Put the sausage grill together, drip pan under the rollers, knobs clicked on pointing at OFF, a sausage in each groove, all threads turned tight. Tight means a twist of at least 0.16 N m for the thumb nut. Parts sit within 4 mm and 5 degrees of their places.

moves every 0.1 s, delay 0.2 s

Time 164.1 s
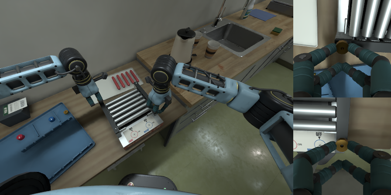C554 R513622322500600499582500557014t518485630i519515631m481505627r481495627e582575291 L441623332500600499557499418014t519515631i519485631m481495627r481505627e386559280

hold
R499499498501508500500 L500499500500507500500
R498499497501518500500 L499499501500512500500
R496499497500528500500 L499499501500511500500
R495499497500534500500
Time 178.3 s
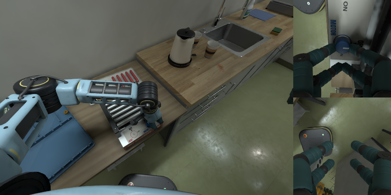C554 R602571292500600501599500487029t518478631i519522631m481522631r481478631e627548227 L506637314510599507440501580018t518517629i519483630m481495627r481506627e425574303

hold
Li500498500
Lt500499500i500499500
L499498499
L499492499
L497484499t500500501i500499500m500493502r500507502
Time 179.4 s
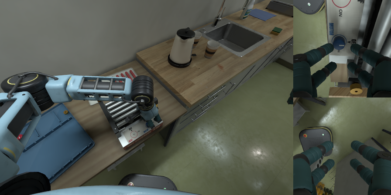C554 R602571292500600501599500487029t518478631i519522631m481522631r481478631e627548227 L500627313511599507440501580029t518523630i519477631m481480630r481520630e417568302

L440471495i500499500
L437479494500501500500i500499500
L436487494
L435496494500501500500
L434502494500501500500m500499500
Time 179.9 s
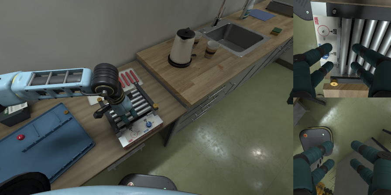C554 R602571292500600500599500487029t518478631i519522631m481522631r481478631e627548227 L475616311513599509440501580032t518524631i519476631m481476631r481524631e393561288

L433505493500501500500
L433507493
L434507494500501500500
L434508494
L435508494501501500500
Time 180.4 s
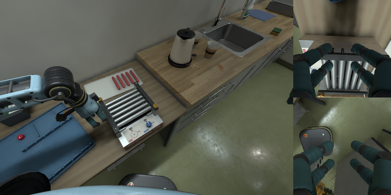C554 R602571292500600500599500487029t518478631i519522631m481522631r481478631e628548227 L446618309514599509442501581032t518524631i519476631m481475631r481524631e376556261

L435509494e493486446
L435510494501500500500e498489452
L435511494501500500500e501491458
L435513494e502492464
L436514494501501500500
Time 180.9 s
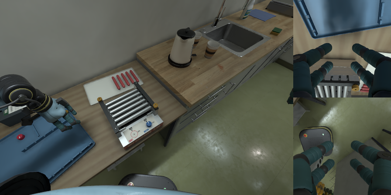C554 R602571292500600500599500487029t518478631i519522631m481522631r481478631e628548228 L417622307515598510442501582032t518524631i519476631m481475631r481524631e373549237

L437514494
L437515494501501500500
L437517494
L437518494
L438519494501501500500e499505503
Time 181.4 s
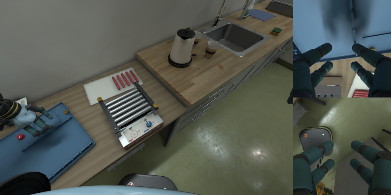C554 R602571292500600500599500487029t518478631i519522631m481522631r481478631e628548228 L392628305517598511443501582032t518524631i519476631m481475631r481524631e374547229

L439520494e498509507
L441520495
L446519495
L458515496
L471511497500500500500
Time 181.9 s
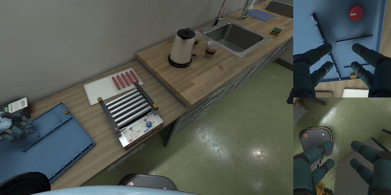C554 R602571292500600501599500487029t518478631i519522631m481522631r481478631e628548228 L363638303518598511444500583032t518524631i519476631m481475631r481524631e374550231

L485506498
hold
hold
hold
L501503500501501501500
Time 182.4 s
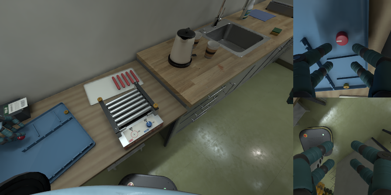C554 R602571292500600500599500487029t518478631i519522631m481522631r481478631e628548228 L355641302518598511444501583032t518524631i519476631m481475631r481524631e373551234

L501508501
L501512501
L501514500500500501500
L501513500
L501511499
L500506499
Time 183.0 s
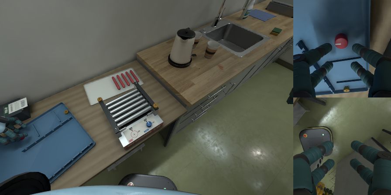C554 R602571292500600500599500487029t518478631i519522631m481522631r481478631e628548228 L355645303517598512445500583032t518524631i519476631m481475631r481524631e373551237

hold
hold
L501500499t500494500i500506500m500505500r500495500
Lt500496499i500505499m500504499r500496499
Lt500487495i500520493m500520493r500480493
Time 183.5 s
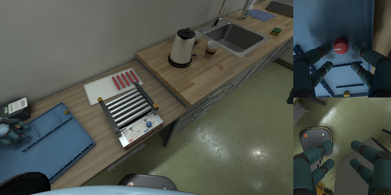C554 R602571292500600500599500487029t518478631i519522631m481522631r481478631e628548228 L355647303517598512445499583030t518523631i519477631m481476631r481523631e373552238

Lt500495500i500505500m500504500r500496500
Lt500503501i500497501m500501502r500499502
Lm500498503r500502503
Lt500499500i500501500r500500501
Lt500485495i500522492m500518492r500482492
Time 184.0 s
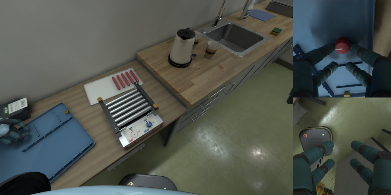C554 R602571292500600500599500487029t518478631i519522631m481522631r481478631e628548228 L355647303517598512445499583024t518520631i519480631m481484631r481515630e373552238

Lt500474488i500538479m500533479r500467479
Lt500494498i500510496m500508497r500493497
Lt500484493i500527487m500517491r500483491
Lt500473486i500540473m500530478r500471479
Lt500472484i500542470m500532475r500468475
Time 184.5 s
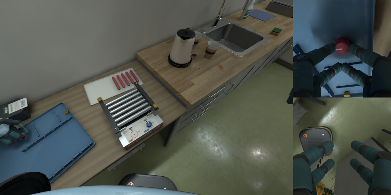C554 R602571292500600500599500487029t518478631i519522631m481522631r481478631e628548228 L355647303517598512445499583018t518517630i519483631m481494627r481506627e373552238

Lt500472484i500542470m500532475
Lt500473485i500542471m500531476r500469476
hold
hold
L500492499
L502483499500501500500
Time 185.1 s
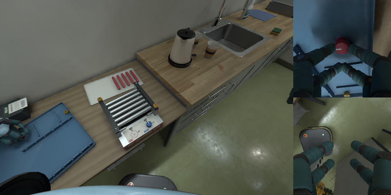C554 R602571292500600500599500487029t518478631i519522631m481522631r481478631e628548228 L355647303517598512445499583017t518516629i519483630m481495627r481504627e373552238

L510475499500507500500
L521471498500515500500t501473485i500543469m500532474r500469475
L537470498500526500500
L548469498500534499500t500472485i500543468m500533474r500468474e502496485
L556469498500540499500e502498488
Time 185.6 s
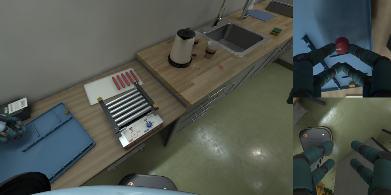C554 R602571292500600500599500487029t518478631i519522631m481522631r481478631e628548228 L362638302518598509458499591017t519516629i519483630m481495627r481504627e373549232

L559469498500542499500e501499493
L560470498500543499500
L561471498500543499500
L562473498500543499500
L563475497499543499500
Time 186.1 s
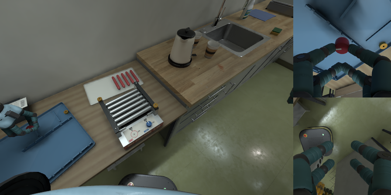C554 R602571292500600500599500487029t518478631i519522631m481522631r481478631e628548228 L387624302520598497519499598017t518516629i519483630m481495627r481504627e374548230

L563478497499543499500
L564481497499542499500
L564484497500542499500
L565487497500543499500
L566489497500543499500
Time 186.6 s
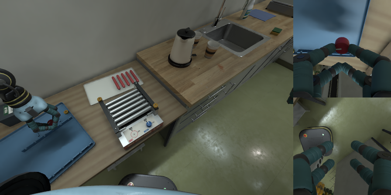C554 R602571292500600500599500487029t518478631i519522631m481522631r481478631e628548228 L414615300513598485574500567016t518516629i519483630m481495627r481505627e373550241

L566492497499542499500
L567495497499542499500e518512568
L567497496499542499500
L567498496500542499500
L567499496500542499500
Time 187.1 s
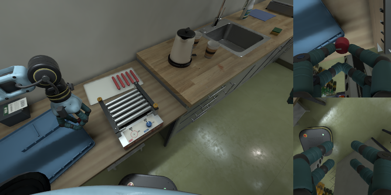C554 R602571292500600500599500487029t518478631i519522631m481522631r481478631e628548227 L443612299502598479600500508016t518516629i519483630m481495627r481505627e379555268

L568499496500542499500
L567500496500542499500
L561504496500540499500
L552510496500538499500e557504537
L537523497500537498500e543508523
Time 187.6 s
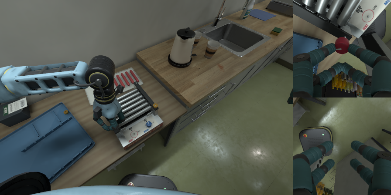C554 R602571292500600500599500487029t518478631i519522631m481522631r481478631e627548227 L472612298488598482585500447016t518516629i519483630m481495627r481505627e402560296

L522536498500535498500i500544467m500533473
L509542498500529499500
L502541499500521499500
L499534499500512499500
L499526499
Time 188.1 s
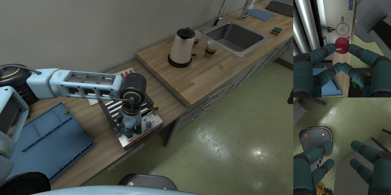C554 R602571292500600500599500487029t518478631i519522631m481522631r481478631e627548227 L482625297482598489550499414016t518516629i519483630m481495627r481505627e416565303

L499516499501502499500
hold
hold
L499500500500500500500
hold
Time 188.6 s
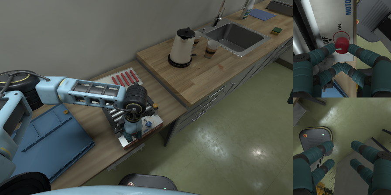C554 R602571292500600500599500487029t518478631i519522631m481522631r481478631e627548227 L482633297482598490546499411016t518516629i519483630m481495627r481505627e416568302

hold
hold
L498501499501500500500
L498503499
L498505499502500500500
L499506500
